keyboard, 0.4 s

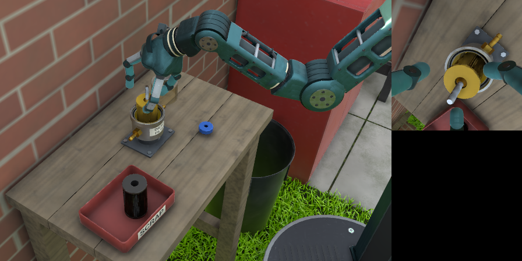R -77 711 850, -32 95 4, 86 31 -41, 72, tips 0 -44 152, 38 22 152, -39 22 152. Camera 1676, 3 70 72, 100 -5 0

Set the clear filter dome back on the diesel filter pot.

> d3 r41 w12 k1 e3 z17 thumb 0 -2 0 index 1 1 0 middle -1 1 0
